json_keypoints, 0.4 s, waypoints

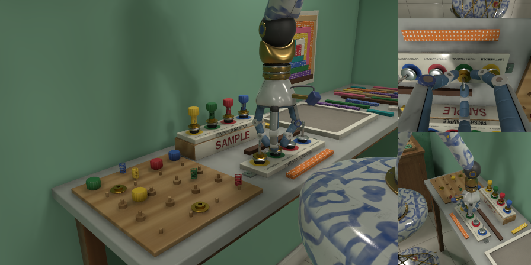R 433 -61 42, -1 -1 -100, 33 94 -1, 26, tips 0 -21 146, 18 10 147, -18 10 146. Base. Camera -80 468 314, 80 -51 -32, -54 -84 -4
{"arm": {"points": [434.3, -59.7, 162.3, 425.5, -82.3, 42.6, 440.6, -38.9, 42.1], "thumb": [0.0, -21.0, 146.2], "index": [18.2, 10.4, 146.5], "middle": [-18.2, 10.3, 146.4]}, "base": [0.0, 0.0, 0.000]}

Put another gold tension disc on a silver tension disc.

{"arm": {"points": [433.4, -56.5, 199.8, 425.0, -79.5, 80.0, 439.5, -35.5, 79.6], "thumb": [0.0, -20.7, 146.2], "index": [18.1, 10.2, 146.2], "middle": [-18.5, 10.3, 146.4]}, "base": [0.0, -0.1, 0.000]}
